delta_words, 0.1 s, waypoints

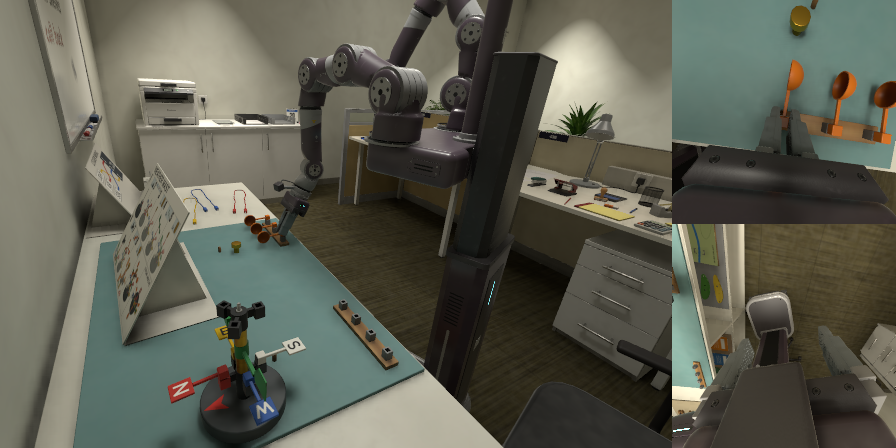R 188 185 1251, 0 100 0, 65 0 76, 94. L -148 468 1017, -39 89 -23, -50 0 87, 14. Base. Camera 528, 2 39 92, 100 -6 0

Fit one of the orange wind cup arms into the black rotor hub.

R right 0 tipaway 0 L left 1 up 51 near 17 tipaway 0 close 3 B500500500
